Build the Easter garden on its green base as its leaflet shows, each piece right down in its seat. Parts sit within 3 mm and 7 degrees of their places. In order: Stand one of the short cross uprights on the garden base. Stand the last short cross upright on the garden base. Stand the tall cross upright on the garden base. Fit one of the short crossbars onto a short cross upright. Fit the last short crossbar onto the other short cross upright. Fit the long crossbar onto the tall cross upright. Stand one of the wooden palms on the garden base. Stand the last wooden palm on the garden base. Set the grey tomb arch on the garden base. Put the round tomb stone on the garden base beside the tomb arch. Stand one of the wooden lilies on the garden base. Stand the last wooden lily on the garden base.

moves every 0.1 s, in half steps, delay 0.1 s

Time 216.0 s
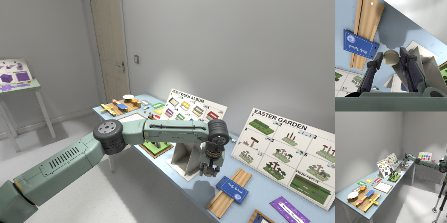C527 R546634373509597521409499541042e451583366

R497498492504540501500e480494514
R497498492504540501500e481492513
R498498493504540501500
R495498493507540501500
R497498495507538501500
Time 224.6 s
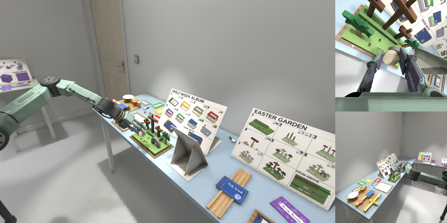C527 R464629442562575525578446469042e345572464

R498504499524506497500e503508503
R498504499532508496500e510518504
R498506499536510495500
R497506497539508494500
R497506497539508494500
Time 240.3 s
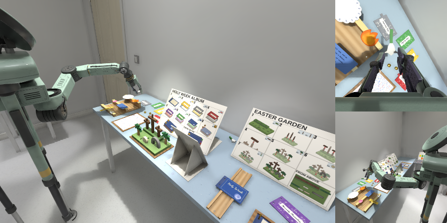C527 R444615567532586540593463506032e336571527

R490474502497466476500
R492474503498466475500
R490476502498468475500
R492476501497472476500
R492476501496474478500e481494494
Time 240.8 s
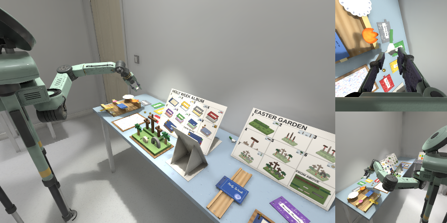C527 R441608567537579550574443535032e329570525

R494482500497480482500
R496488502498486487500
R499496502500492494500
hold
R501500498500500500500
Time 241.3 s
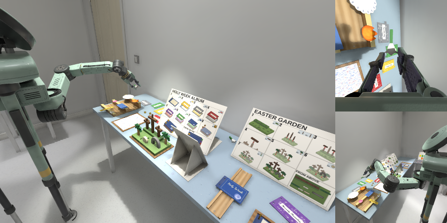C527 R440604568539575553562436545032e327570525

hold
hold
B498498500
B497495500
B495490500
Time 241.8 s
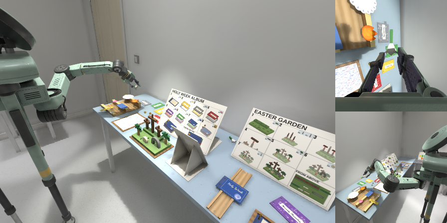C527 R440604567539575553562436545032e327570524

B493486500
B490482500
B488479500
B486476500
B485473500
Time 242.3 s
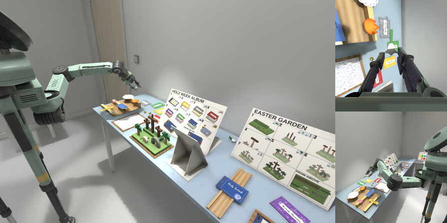C527 R442604557539575553562436545032e329570513

B483469500
B481465499
B480463499
B479461500
B478459500
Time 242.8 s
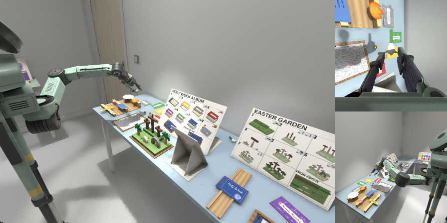C527 R446604540539575553562436545032e333570498

B476457500
B475455500
B474454500
B474453499
B474453499
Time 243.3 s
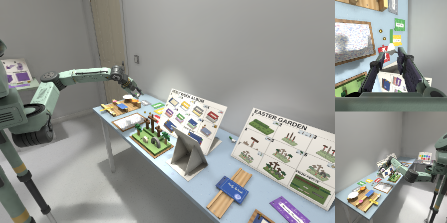C527 R452604516539575553562436545032e339570473

B475453500
B474453500
B475454500
B475455500
B476456500
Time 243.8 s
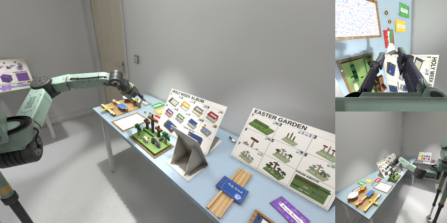C527 R459604489539575553562436545032e345570446

B477458499
B477459499
B478461500
B480464500
B482466500
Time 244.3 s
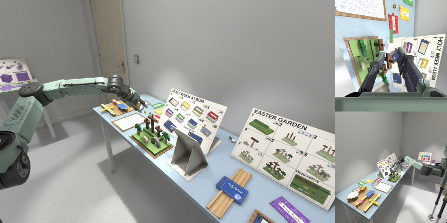C527 R464604464539575553562436545032e351570422

B484470500
B485473500
B487477500
B489480500
B491484500
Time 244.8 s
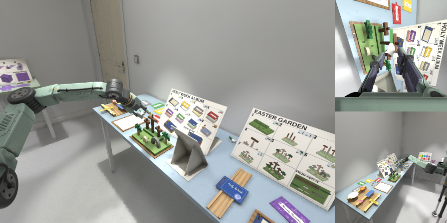C527 R468604446539575553562436545032e355570403

B493487500
B495492500
B498496500
hold
hold
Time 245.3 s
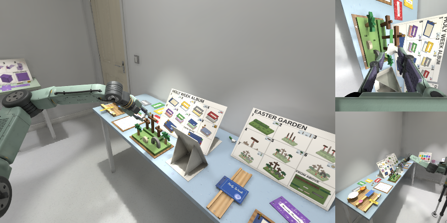C527 R470604441539575553562436545032e356570399

hold
hold
R500502500498496496500
R497504500498492490500
R494508500497488482500
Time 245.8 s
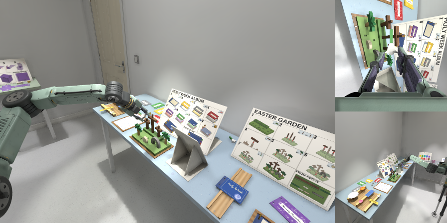C527 R470604441540575553560435547032e356570399

R493512502495482475500
R492514503492478472500
R490514502491478468500
R490514502491478468500
R490514502490478465500e469544499
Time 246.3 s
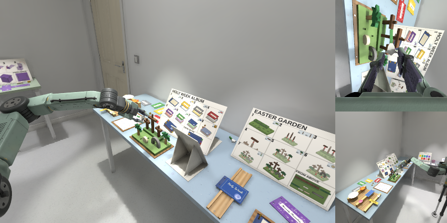C527 R467608442547568557535427559032e350577400

R493514502489480467500e472544499
R490514502489480467500e474552499
R490514502489482467500e476556497
R492516501489482467500e474560496
R492514501488482465500e477562496
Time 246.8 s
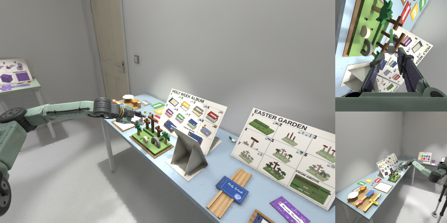C527 R465611442556558560501427569032e343590399

R492514501488482465500
R490514502488484465500
R492516503486484467500
R490514502485486466500
R492514501486486464500
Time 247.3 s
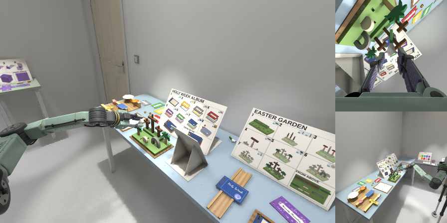C527 R463615443563546563467443575032e337611396

R490514502486486464500e487578478
R493514502485488466500
R490514502485488466500
R490512502485490466500
R490514502483490464500
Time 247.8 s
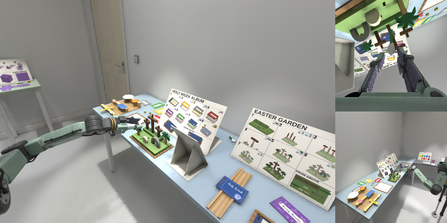C527 R460619443569534565444467576032e335632390

R492514503483492464500
R492514503483492464500
R496514505485492466500e511568459
R511514518487494473500e524548478
R531516532490496481500e537532497
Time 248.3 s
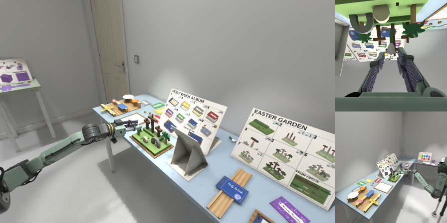C527 R459622444572522566434494575032e337648381

R547524543495498490500e546518514
R552530547
R538542536501500498500
R521552518
R508546507
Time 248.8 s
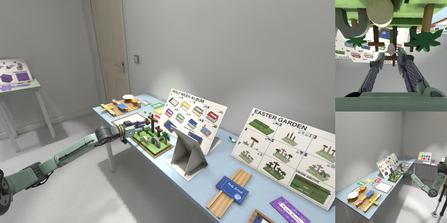C527 R469631454573519566433501574032e348655382

R503530503
R502514501
R500506500
hold
hold
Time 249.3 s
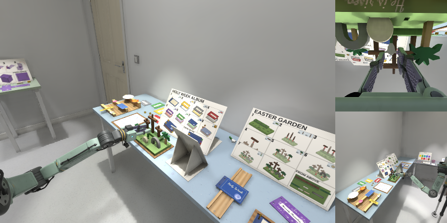C527 R470635454573519566433501574032e348657380

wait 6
R500500503
hold
hold
hold
R500506500499500502500
R500512500
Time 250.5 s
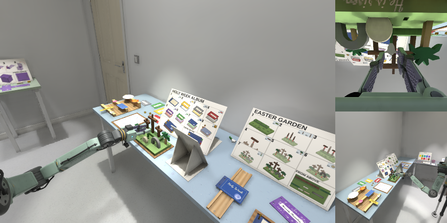C527 R470635455573520566433501574032e348657380

R500512500
R500508500
R500506500
R500506500
R500506500
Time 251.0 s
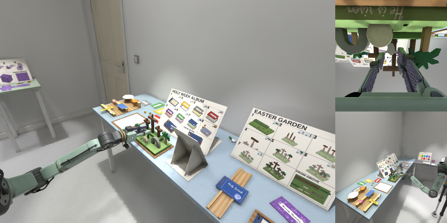C527 R470638455573520566433501574032e348658379

R500506500
hold
R500502500
hold
hold
R500504500e496496502
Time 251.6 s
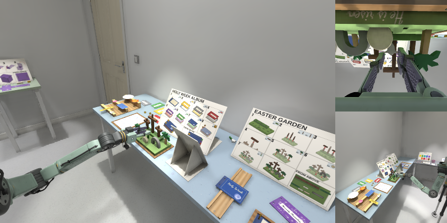C527 R470639455573520566433501574032e349658379

R500508500
R500508500
R500506500
hold
hold
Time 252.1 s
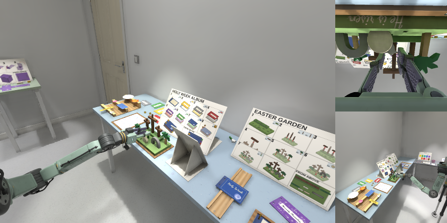C527 R470640455573520566433501574032e348658379

hold
R500502500500500500510
R500502500500500500506
hold
hold
R497498497
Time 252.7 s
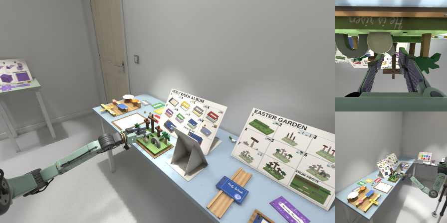C527 R470641455573520566433501574038e348659378

R492496493
R483494486
R474490475
R467484468
R464478466
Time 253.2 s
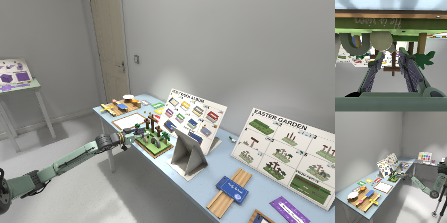C527 R466639451573520566433501574038e344660375

R461466466500500503500
R461452469500500506500e459470504
R465440480502500513500
R473436495504500522500
R482434508507500532500
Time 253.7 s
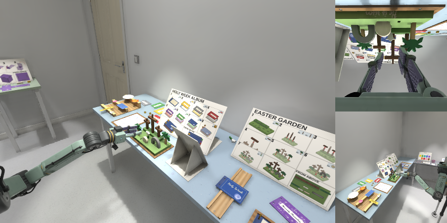C527 R456628444571524566433496574038e335650378

R489436519507502538500
R487436524507502541503e491366566
R483440522507502541503e492370552
R476444522508504539506e491376535
R473450519508506539500
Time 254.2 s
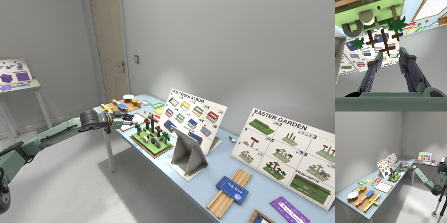C527 R452612449561542567440469574042e333619392

R466454518507508541504
R464458517506508539500
R460454518506508539500
R457452519506508539500
R455448519504510538500
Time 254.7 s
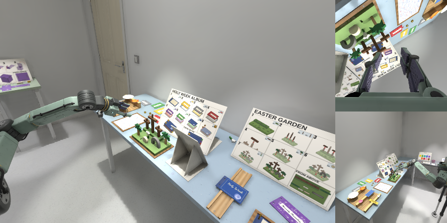C527 R444601453549556567458448575048e331599394

R453446520503510539500
R450442521503510539500e505418488
R452442519501510538500
R452442519501510538500
R452442519500512537500
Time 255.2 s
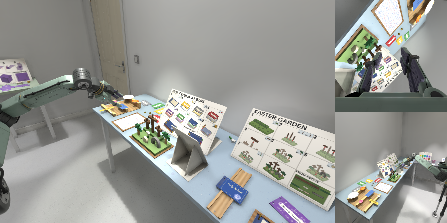C527 R432587458534569564485436576048e332579391

R460454516499510531500
R472468510500506521500
R485482505499504513500
R495492503500502506500
hold
